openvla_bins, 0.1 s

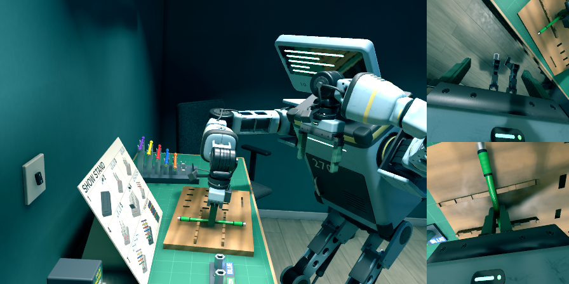R -6 249 1210, -16 95 27, 6 -27 96, 9. L 281 52 1045, -7 96 27, -52 -26 81, 110. Base. Camera 601, 6 -96 -27

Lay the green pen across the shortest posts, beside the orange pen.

128 125 127 128 128 128 1 128 128 128 128 128 128 255 128 128 128
